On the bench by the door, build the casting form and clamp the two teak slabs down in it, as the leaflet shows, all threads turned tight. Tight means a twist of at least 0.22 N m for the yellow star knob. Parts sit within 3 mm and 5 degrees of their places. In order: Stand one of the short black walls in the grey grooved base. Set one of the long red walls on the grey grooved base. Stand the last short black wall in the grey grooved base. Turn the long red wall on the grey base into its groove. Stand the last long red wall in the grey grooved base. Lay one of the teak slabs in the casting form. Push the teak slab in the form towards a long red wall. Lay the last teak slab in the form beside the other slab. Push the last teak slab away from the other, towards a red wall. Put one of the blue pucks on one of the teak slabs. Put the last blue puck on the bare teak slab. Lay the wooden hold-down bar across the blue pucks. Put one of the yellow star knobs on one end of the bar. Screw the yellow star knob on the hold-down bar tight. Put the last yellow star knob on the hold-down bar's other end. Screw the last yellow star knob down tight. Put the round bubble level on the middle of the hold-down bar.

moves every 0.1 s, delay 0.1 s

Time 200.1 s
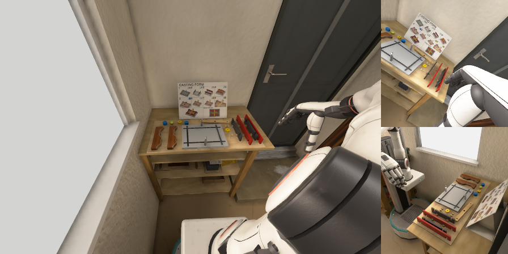C541 R609595344500600500496500600136t521485675i530648677m506649678r482650673l460647646e530532253

hold
R500502500
R500509500e500509500
R499517500e500518500
R499523500e500522500
R500524500e500521500
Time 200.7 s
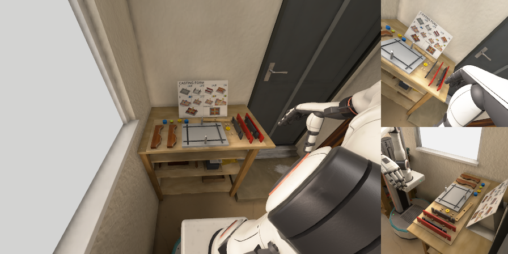C541 R609596344500600499496501600136t521485675i530648677m506649678r482650673l460647646e530532253

R500524500e500521500
R499521499e500521500
R499518499e499521500
R500514500e500521500
R500507500e500513500
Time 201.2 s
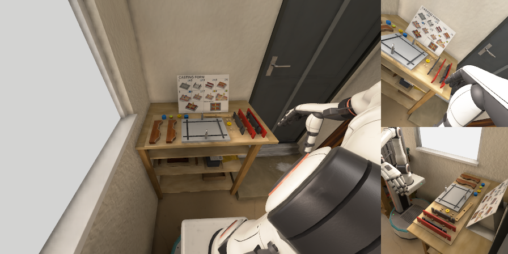C541 R609596344500600500496500600136t521485675i530648677m506649678r482650673l460647646e530532253

hold
hold
hold
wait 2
Rr500499500
Ri502500500m501500500r500474501l501492504
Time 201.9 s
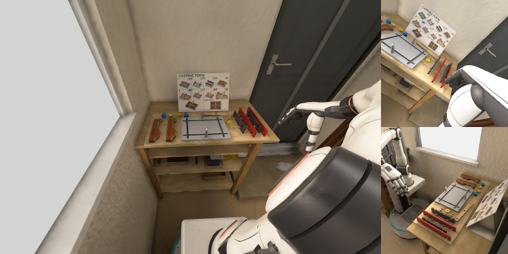C541 R609595344500600500496500600136t521485675i530648677m506649678r482650673l460647646e530532253

Ri503500500m502500500r501432485l504456508
Ri503500500m503500500r503413443l509416484
Rr503441428l509420443
Rr503478441l506459436
Rr501497479l501494461
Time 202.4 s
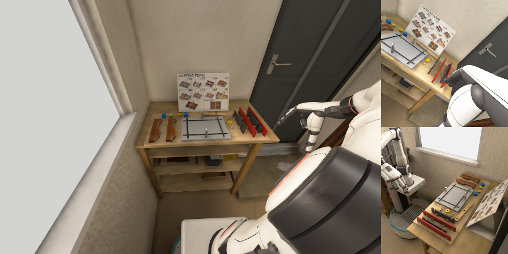C541 R609595344500600500496500600136t521484675i533648677m509649678r486557599l469554594e530532253

Rr500500497l500502485
R499499500t500502501i500495501m500498500r500500496l501500494
R498494504500502500500t500507501i500489501m500492500r500501495
R497489509500505500500t500513502i500486501m500488500l500500498
R494490517500510500500t500514501i501489500m500488500
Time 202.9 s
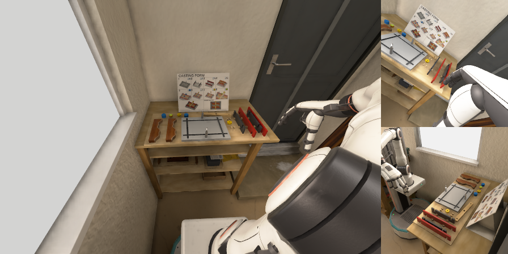C541 R609593346500600499500501600128t521490676i533637678m509642678r486557594l470555585e530532253

R492494525500514500500i501489500m500488500
R490499531500517499500i500490500m500488500
R489503534501518499500t500503498i500489500m500488500
R488504534501519499500t500508500i500489500m500488500
R488504534501519500500t500511500i500489500m500488500
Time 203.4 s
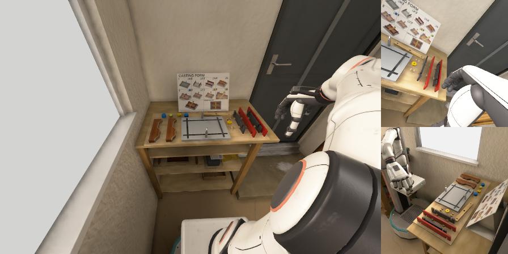C541 R604593362500600498531502595095t522504677i534620678m509622678r486557594l470555585e531532252

R489503534501518499500t500512500i500489500m500488500
R489504534501518499500t500510500i500488500m500488500
R489504534502518499500t500510500i500488500m500488500
R489504534501519499500t500511500i500487500m500488500
R489504533501519499500t500510500i500487500m500488500
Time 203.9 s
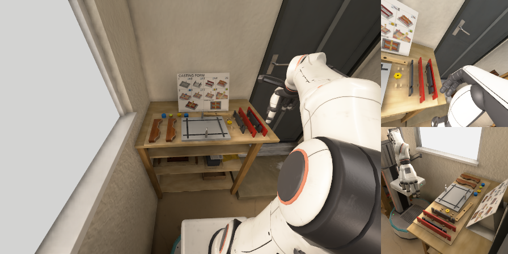C541 R597595383500600499565501576055t522523677i534598678m509601678r486557594l470555585e536532259

R489504534501518499500t500511500i500487500m500488500
R489504534501518499500t500511500i500493500m500488500
R489504533500518500500t500511500i500494500m500495500
R489504533500518500500t500512500m500495500
R489504533500518500500t500512500
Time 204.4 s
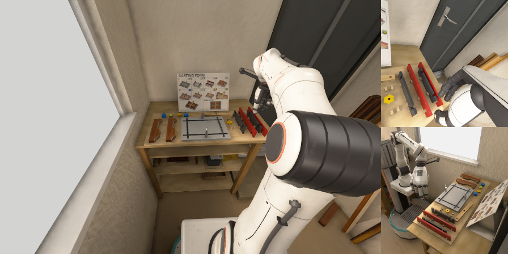C541 R592597400500600500586500552029t522538677i534587679m509589678r486557594l470555585e540535278

R489504533500518500500t500506499i499496499m500495499r500500499l501500499
R489504533500518500500t500501500i500500499m500499500r499500500l501500500
R489507533500518500500t500502499i500499499m500499499r500500501
R489511532500518500500t501511497i500496498m500496498r500500498l500500498
R491524529500516500500t500501500i500501500m500501500r501500500l500500501
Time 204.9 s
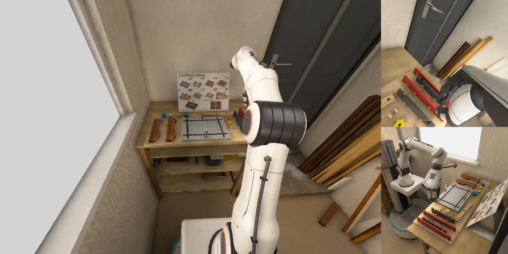C541 R586600418500600500598500518016t522547676i534584677m509584677r486557594l470555584e540548305

R492538524500513500500t500501500i500501500m501500500l500500501
R495547514500508500500t500505499i499499500m500498499r500501497l500501498
R499547505500503500500t501513496i499494498m500494497r500500496l501501496
R500537500t501510497i499495499m499495498r499500496
R500525499t499492503i501504502m500505503r500500503l500500502
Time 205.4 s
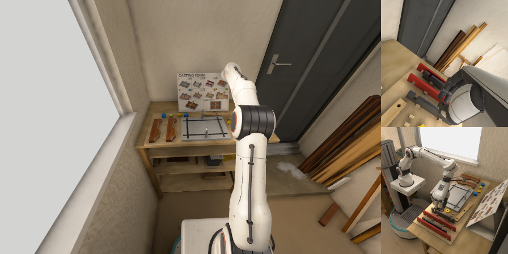C541 R584623425501600499600499505000t523558673i533580676m509580675r486557590l470556581e540556316

R500512498m500507503r500500503
Rr500500503
Rr500500502l501499501
Rl501499501
hold
hold
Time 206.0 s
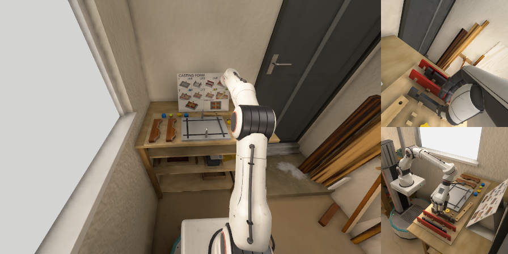C541 R584626425500600500600500505018t521546677i534586678m509587678r486557594l470555585e540556316

hold
R500498498
hold
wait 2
R500504499
R501509498
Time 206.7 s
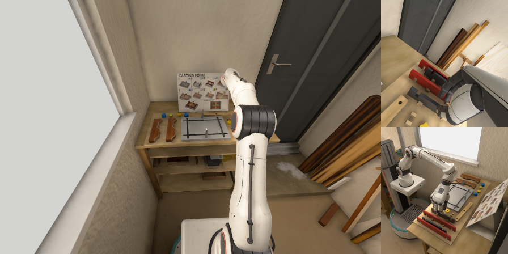C541 R584626425500600500600500505018t521546677i534586678m509587678r486557594l470555585e540556315

R501514498
R500515499
R500514499
R500510499t500504499i500496499m500498500
R500505499t500507499i500494499m500495500
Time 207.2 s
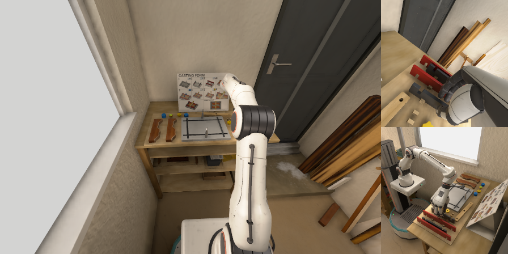C541 R584634425500600499600500505017t521547677i534585678m509586678r486557594l470555585e540556316

R500502499t500506500i500495500
Rt500504500i500496500m500495500
Rt500498500i500501500m500495500
Rm500495500
Rt500508498i499497499m500498499r500500499l500500499
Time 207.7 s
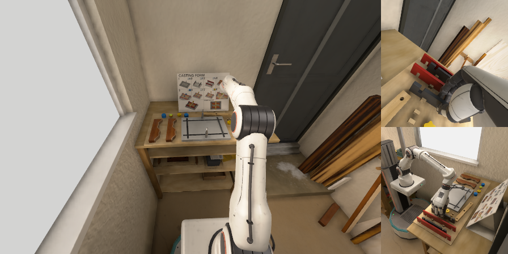C541 R584635425500600499600500505008t521550677i534581678m509580678r486557594l470555585e540556316

Rt502522493i498490497m500495496r500500496l500501497
Rt503532488i497485495m499490494l501500496
Rt503531487i497484494m499486492r500500496l501501496
Rr500500496l501501496
Rt504529488m499486493r500500496
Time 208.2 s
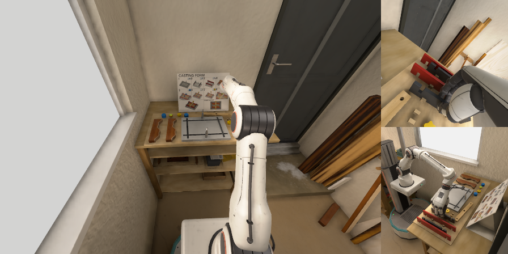C541 R584635425500600500600500505004t521555676i533579678m509580677r486557589l470556580e540556316

Rr499501496l500501497
R500497499r499501496l500501497
R500490499
R500480499r500501496l500501497
R499467499
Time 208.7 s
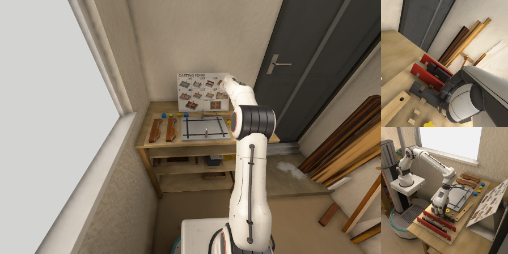C541 R584632425500600500600500505004t521555676i534579678m508580677r486557584l469558576e540556315

R497456498r500501497l500501497
R489451497r500502498l500501498
R478455495
R464467494
R454480492r499502499
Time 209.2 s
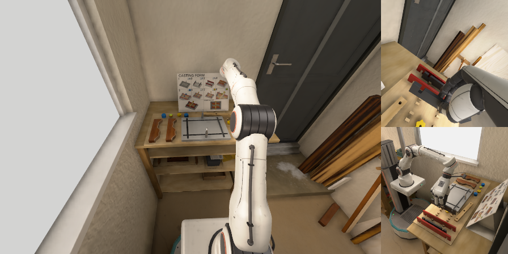C541 R577610424501600500600499505004t521555676i534579678m508580677r486560580l469559572e536554313

R448492491
R447498490
R447500490
R447500490
R446500490
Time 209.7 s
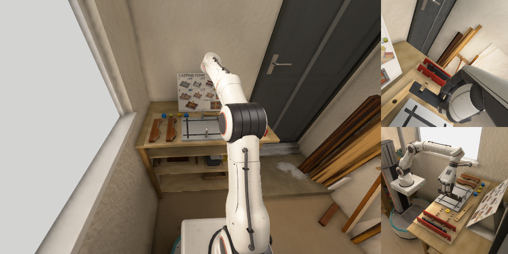C541 R549606419501600500600499505004t521555676i534579678m508580677r485561579l469560572e526551309

R447500490
R448500490
R447500490
R447500490
R448500491
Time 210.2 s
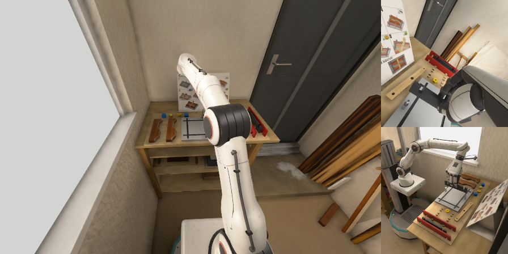C541 R520606414501600500600499505004t521555676i534579678m508580677r485561579l469560572e516553309

R449505491
R451510491
R460522492
R471531494
R485530497
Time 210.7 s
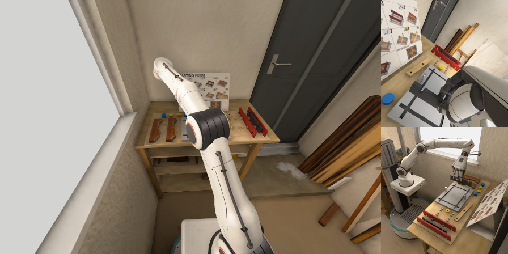C541 R493616410502600500600498505004t521555676i534579678m508580677r485561579l469560572e506558311

R495521498
R500510499
hold
Rt504529489i497483493
hold
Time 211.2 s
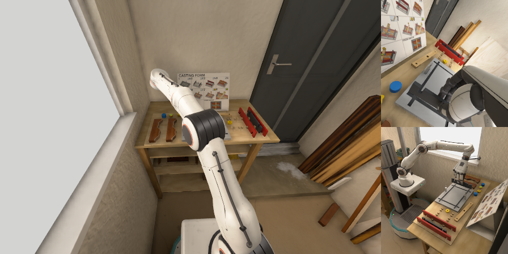C541 R491622410501600500600499505004t521555676i534579678m508580677r485561579l469560572e505558311

hold
hold
R502499499
hold
R502498499
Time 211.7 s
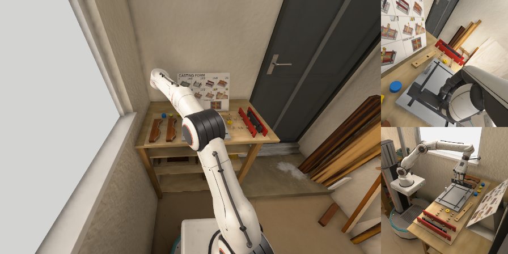C541 R492622410501600500600499505004t521554676i535579678m508580677r485561579l469560572e506558311

hold
hold
hold
R501503499501501499500
R500507499501503498500
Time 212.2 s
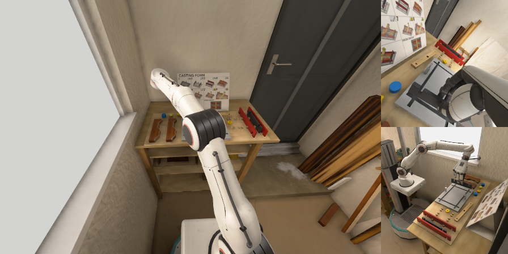C541 R492622410501600500600499505004t521554676i535579678m508580677r485561579l469560572e505558311

R500513499501503498500
R500516499501502498500
R501515499
R501513499
R502511499
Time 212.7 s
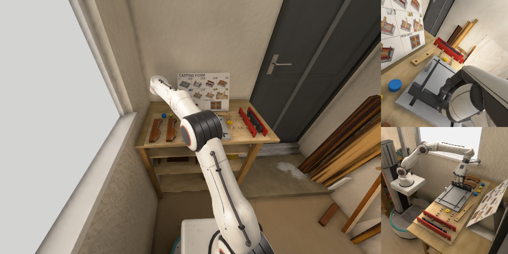C541 R492631410504600501600496501004t521554676i535579678m508580677r485561579l469560572e504560312

R501508499
R501503499
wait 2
Rt502515495i497491497m500493497
R501499499t501500500i500499500m500499500
Rt500499500i500501500m500501500
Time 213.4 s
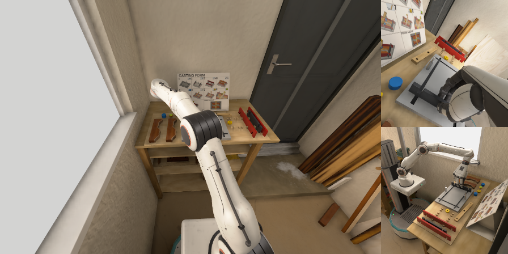C541 R492632410504600501600496501005t521553676i534579678m509580678r485561579l469560572e504560312

Rt500499500i501502500m500502500
R501499499t500499500i500502500m500502500
R501496499t500498500i500503500m500503500
R501489499t500494500i500505500m500505500r500498505l501498504
R504481499t500497500i499502500m500502500l500498505
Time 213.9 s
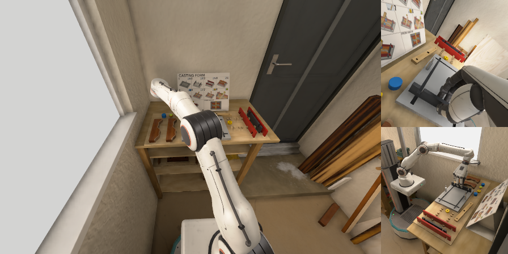C541 R492631410504600501600496501013t521549677i535583678m509585678r486560580l469559573e504560312

R516474498t500494500i499505500m500505500r501496506l501497508
R529472496i499504500m500503500r500498507l500499505
R542481495t500497500r500500505l500501504
R551493494r500500506l501500502
R555499493499499500500r500500503l501500502
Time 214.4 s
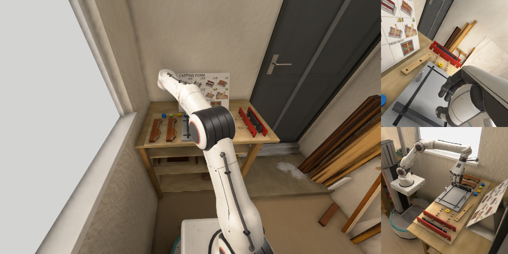C541 R512621408503600501600497502024t521544677i534589678m509589678r486557591l469557582e513551306

R555498493r500500503
R555498493500500500500r500500502l500499502
R554499493
R554499493500500500500l501499501
R554499493l501500501
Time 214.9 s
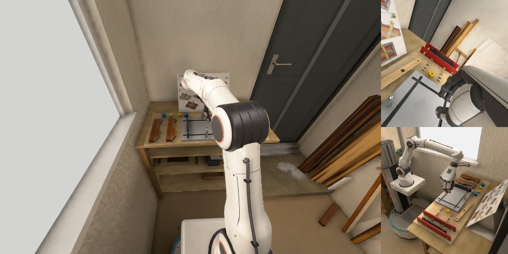C541 R538621405502600500600498503024t521544677i534589678m509589678r486557594l469556584e525544298

R554499493
R555499493
R554499493500499500500
R554499493
R554498494
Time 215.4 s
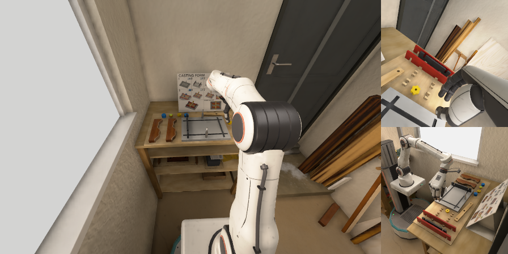C541 R568621402501600500600499504024t521544677i534589678m509589678r486557594l470556585e534540293

R554499494
R554499493
R554499493500500500500
R554499493
R553499494
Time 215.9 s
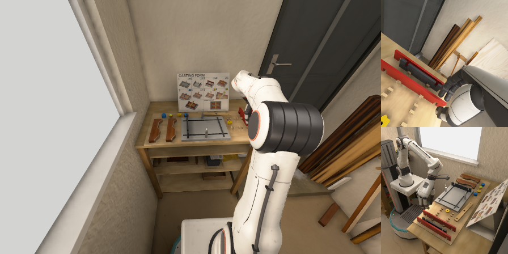C541 R597621398499600499600501504024t521544677i534589678m509589678r486557594l470556585e542540292

R552501494
R546504495501499499500
R532509496
R516513497
R505509499
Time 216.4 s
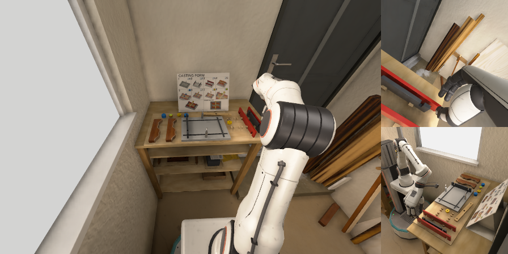C541 R617625396499600499600501505024t521544677i534589678m509589678r486557594l470556585e548542294

R500502499
hold
hold
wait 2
R499499499
R498499499
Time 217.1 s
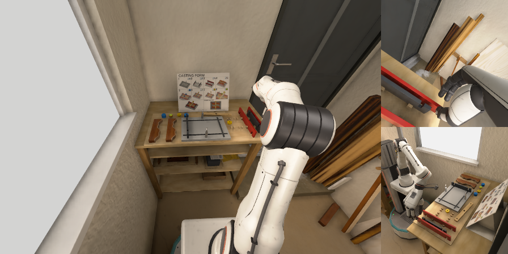C541 R618626396500600500600500505024t521544677i534589678m509589678r486557594l470556585e548542294

hold
hold
hold
R500508499
R500516499
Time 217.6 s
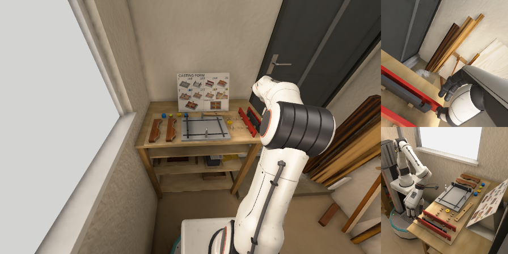C541 R617627396500600500600500505024t521544677i534589678m509589678r486557594l470556585e548542294

R500520499
R500517499500500500500t500503500i500498500m500497500
R500510499t500505500i500495500m500495500
R500504499t500505500m500495500
Rt500505500i500495500m500495500
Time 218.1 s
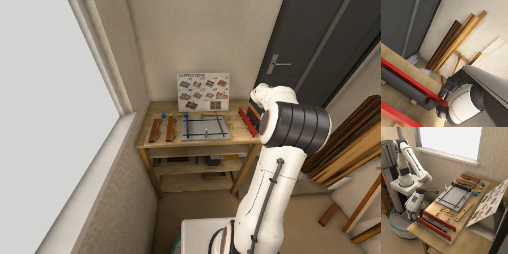C541 R617635396500600499600500505014t521549677i534584678m509584678r486557594l470556585e549543296

Rt500504500i500495500m500495500
Rt500504500i500495500m500495500
Rt500504500i500495500m500495500
Rt500501500i500499500m500499500
Rt501512496i499495498m500495497r500500498l500500498
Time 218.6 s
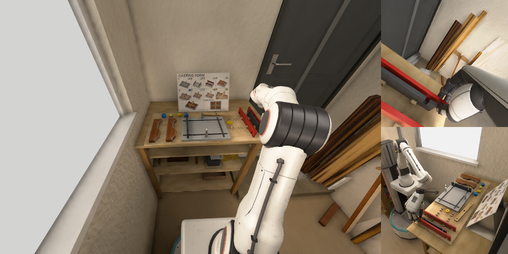C541 R617635396500600500600500505007t521551677i534580679m509580679r486557594l470556585e549543296

R499499499t502524491i497489495m499490494r500500496l500500496
Rt503532487i497485494m499485492r500500496l501501496
Ri497485494r500500496l501501496
Ri497484494m499485493r500500496l501501497
Rr500500496l501501497
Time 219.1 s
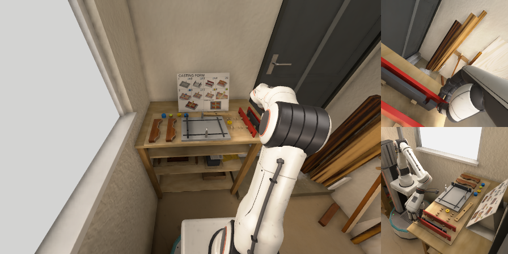C541 R617635396500600500600500505004t521554676i534579678m509579678r486557587l470557578e549543296

R500497498502500500500r500501496l500501497
R499495498504500501500r500501496l500501497
R499490497505500501500
R500484497505500500500r499501496l500501497
R499469498504500500500
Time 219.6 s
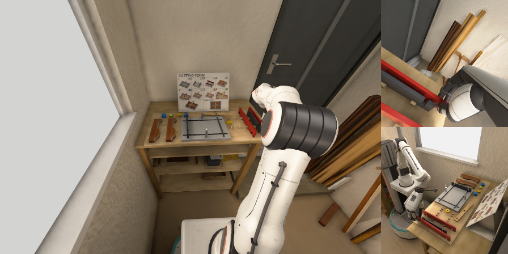C541 R617631396500600506600500505004t521554676i534579678m509579677r486558583l470558575e548541292

R495458498
R478465494r500502498l500501499
R459482490
R449493487
R447497486
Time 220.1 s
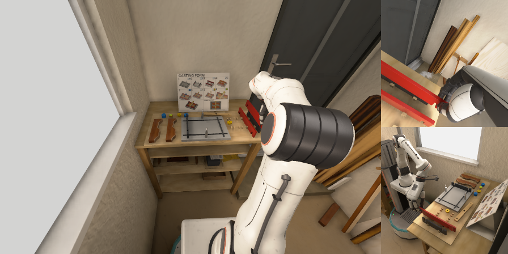C541 R603618393500600508600500505004t521554676i534579678m509579677r486560580l469560572e542537282

R446500486
R445500486
R445500486
R446500486
R446500486
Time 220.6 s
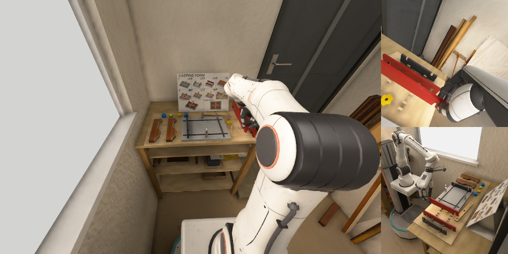C541 R573617385501600508600499505004t521554676i534579678m509579677r486560580l469560572e535533272

R447500486
R446500486
R446500487
R448502487
R454504488
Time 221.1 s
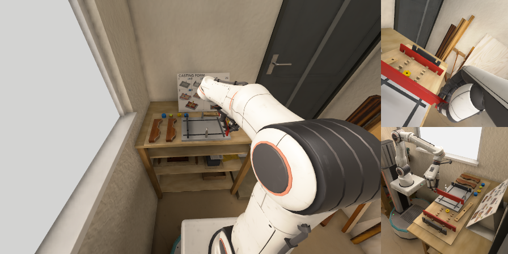C541 R544618379501600508600498505004t521554676i534579678m509579677r486560580l469560572e531533268

R469510492
R486515496
R497512499
hold
R501499499
